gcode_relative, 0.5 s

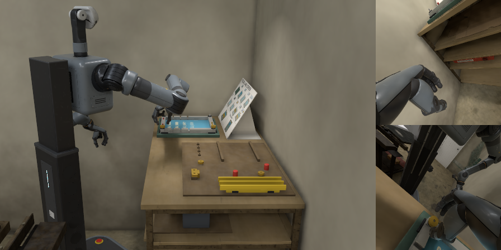R 479 -83 963, 0 0 -100, -76 65 0, 38, tips 16 19 123, 26 74 124, 6 74 124, -13 40 66. L 290 261 788, 1 0 -100, -100 0 -1, 30, tips 17 -24 124, 26 -70 125, 6 -70 125, -13 -41 66. Base. Camera -865 -1546 1597, 69 65 -31, 69 -72 1

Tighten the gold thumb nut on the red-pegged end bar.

T1 G91 G1 X0.6 Y-0.5 Z-17.6 A0.0 B-0.5 C0.0 S26.0
T1 M100 (thumb) 0.1 6.6 -0.3
T1 M100 (index) -0.4 -6.8 0.1
T1 M100 (middle) 0.0 -7.0 0.1
T2 G91 G1 X0.0 Y0.0 Z0.0 A0.0 B0.0 C0.0 S30.0
